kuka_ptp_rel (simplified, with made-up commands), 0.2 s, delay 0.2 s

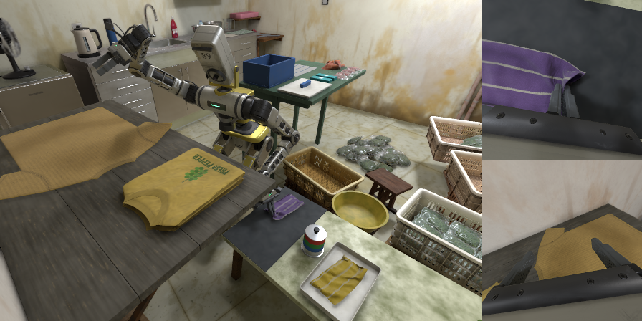R joints 130 33 -77 87 60 -106 -119, 515 -227 770, 81 -35 -46, -39 -92 1, 110. L joints -47 16 2 118 -14 -67 -92, 148 366 20, 14 41 -90, 95 -32 1, 4. Torso joints 136. Base. Camera 1018 774 1003, -68 -47 -56, -56 83 -2

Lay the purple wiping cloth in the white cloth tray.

L: PTP_REL {A1 -0.21, A2 -0.04, A3 -0.05, A4 -0.03, A5 -0.42, A6 0.28, A7 0.16}
L: GRIP(0.0)
